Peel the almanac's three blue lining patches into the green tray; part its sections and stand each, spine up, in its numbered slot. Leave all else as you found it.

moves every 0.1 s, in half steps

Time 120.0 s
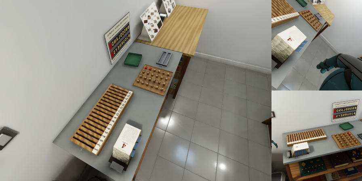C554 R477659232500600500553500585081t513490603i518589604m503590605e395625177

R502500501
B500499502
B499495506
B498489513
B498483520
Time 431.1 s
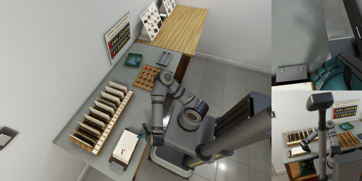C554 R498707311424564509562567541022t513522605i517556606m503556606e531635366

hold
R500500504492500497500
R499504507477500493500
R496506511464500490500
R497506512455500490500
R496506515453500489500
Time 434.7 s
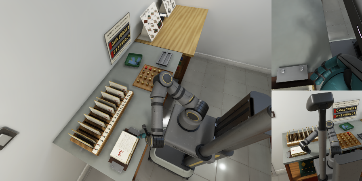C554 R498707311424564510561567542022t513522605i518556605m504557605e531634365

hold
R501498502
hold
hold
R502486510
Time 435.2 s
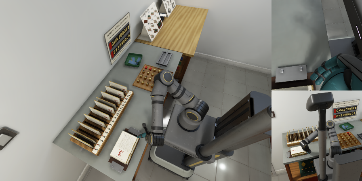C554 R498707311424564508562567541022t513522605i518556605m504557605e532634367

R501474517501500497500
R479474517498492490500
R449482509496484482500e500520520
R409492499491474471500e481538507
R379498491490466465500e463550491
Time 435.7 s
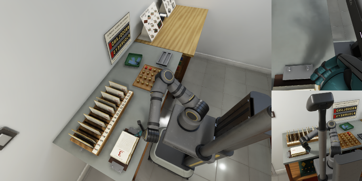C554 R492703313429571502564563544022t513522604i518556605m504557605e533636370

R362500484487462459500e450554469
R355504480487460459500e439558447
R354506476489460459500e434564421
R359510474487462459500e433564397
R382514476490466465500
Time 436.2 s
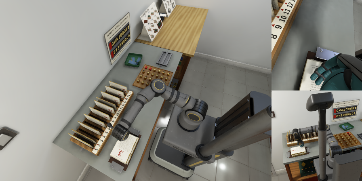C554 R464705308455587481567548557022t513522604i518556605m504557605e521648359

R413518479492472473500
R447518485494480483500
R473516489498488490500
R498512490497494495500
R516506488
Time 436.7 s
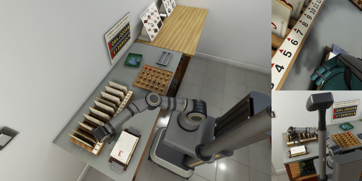C554 R453708304471591472565540564022t513522605i518556605m504557605e516655344

R536500483
R548498480
R555498476
R556498478
R545490483499502503500
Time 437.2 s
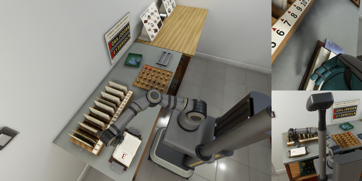C554 R462709300471591471565541564022t513522604i518556605m504556605e517653349

R538480491494504507500m499500500
R551468491485510520500
R579462489473514533500e545468600
R606464485465518543500e563466619
R620472483462520547500m501500500e571474617
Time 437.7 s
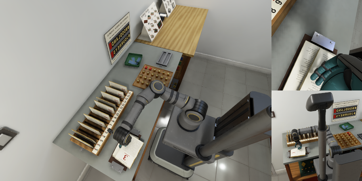C554 R473703297456582464561557555022t513522604i518556605m503557605e523648363

R627482478462522547500e571478599
R622490473463520544500
R607496474466516536500
R584500476473512528500
R552502484
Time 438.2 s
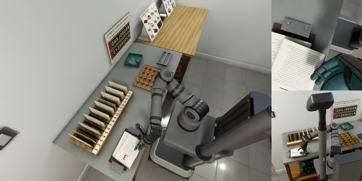C554 R495700292430555455546583531022t513522604i518556605m504557605e535643378

hold
R508500498496502502500
hold
hold
hold
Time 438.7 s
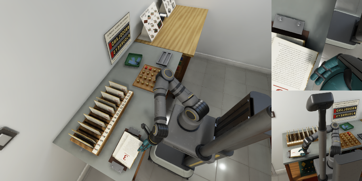C554 R498700291427551455544586527022t513522604i518556605m504557605e536643378

R501514488502512499500t500495500i500506500m500505500
R502528477503524496500m500506500
R504540467503536496500
R505544464502538495500
R503550474503528496500e459504442
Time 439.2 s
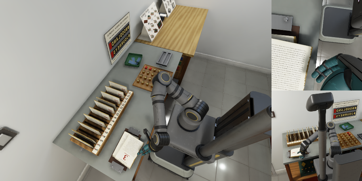C554 R499706286421554469550584520033t512517604i518562605m504562605e530640370

R498554487501516497500
R486546507
R470532521
R458514529
R456504529t500503500i500497500m500497500
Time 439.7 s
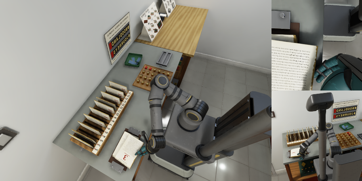C554 R494714288421554473551584518033t512517604i518562605m504562605e527643367

R468498522t500506500i500494500m500495500
R482494513m500495500
R494494505t500505500i500499500m500495500
Rt500504500m500495500
Rt500504500m500495500
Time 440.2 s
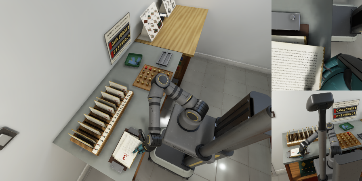C554 R491713290421554473551584518021t513524605i518559606m504555605e528643369

Rt500499500m500495500
R501488502t500499500m500494500
R501482502t501506498i500495499m500498499
R501480502t501515496i500490498m500496498
Rt502523492i499485496m500494496
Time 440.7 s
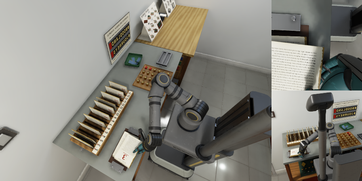C554 R491711290420554473551584518014t513527604i518555605m504552606e529642369

Rt502522492i499487496m500492496
Rt502522492i499488496m500491496
hold
Rt502522491
hold
Rm500490495
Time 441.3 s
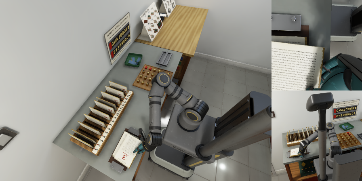C554 R491710290420554473551584518012t512528604i517553604m503552605e529642369

hold
hold
hold
Rt502521491
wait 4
Rm501491496
hold
hold
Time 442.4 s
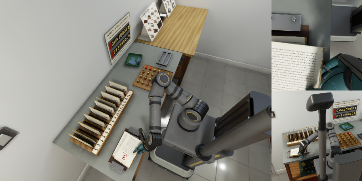C554 R491710290420554473551584518012t512528604i517553604m503552605e529642369

R500486500
R498472501
R495450504
R490434507e514488511
R485424510t501520492e515488513
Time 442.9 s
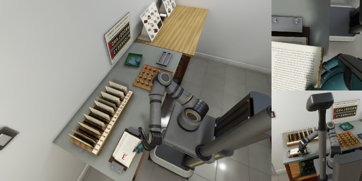C554 R490704290420554473551584518010t514529603i517553604m503551605e530640370

R479422512i500488496e514490511
R477430511t500519492
R478440510t499519492
R482456509
R488470508
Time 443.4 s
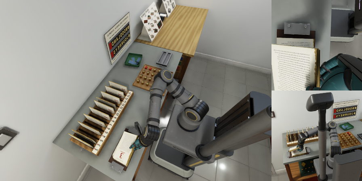C554 R486691292421555473552584518010t514529603i517553604m503550604e533638372

R494482505
hold
Rt499519492
hold
Rm501493497
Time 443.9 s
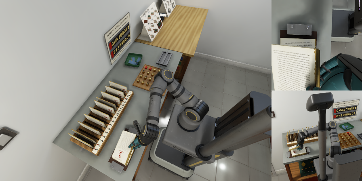C554 R485689292421555473552584518010t513529603i517553604m503550604e533638372

Rt498519492
hold
hold
hold
hold
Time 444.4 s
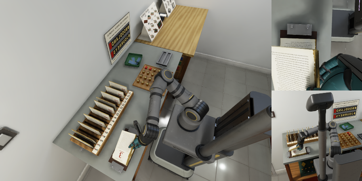C554 R485689292421555473552584518010t512529604i517552604m504550604e533638372

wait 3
Rm500493498
hold
B500499500
B500497500
Rm500492497 B500495500
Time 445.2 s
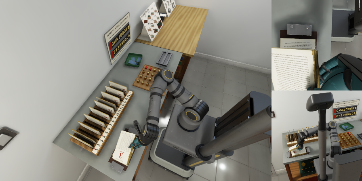C554 R485689292421555473552584518010t512529603i517552604m504551605e533638372

B499494500
B499494500
B499493500
B500492500
B499491500
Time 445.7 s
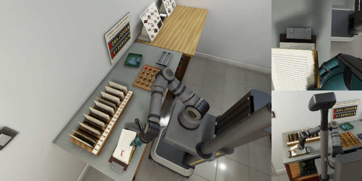C554 R487689295421555473552584518010t511529603i517552604m503551605e535638375

B499490500
B499489500
B499489500
B499489500
B499489500
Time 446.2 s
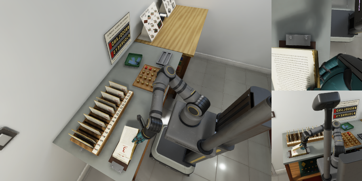C554 R490689300421555473552584518010t511529603i517552604m503551605e538638380

Rt501519492 B499489500
B499489500
B499489500
B499490500
B499490500
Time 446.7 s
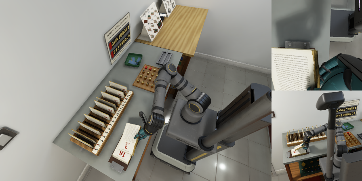C554 R493689305421555473552584518010t512529603i517552604m503551605e541638385

B500491500
B500492500
R499498503 B500494500
B499495500
B499495500
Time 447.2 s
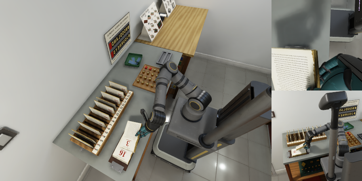C554 R494689308421555473552584518010t512529603i517552604m503551605e542638388

hold
B500498500
hold
B500499500
B500498500
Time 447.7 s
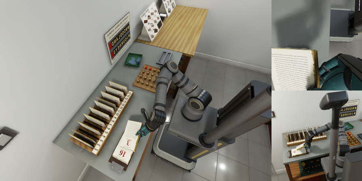C554 R495689309421555473552584518010t512529603i517552604m503551605e543638389

B500496501
B500495501
B499494500
B499493499
B499492500
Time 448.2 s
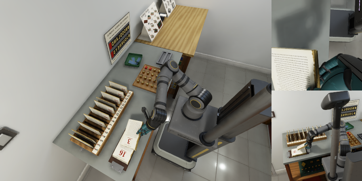C554 R496689311421555473552584518010t512529603i517552604m503551605e544638391

B500491500
B499490500
B499490500
B499489500
B499489500
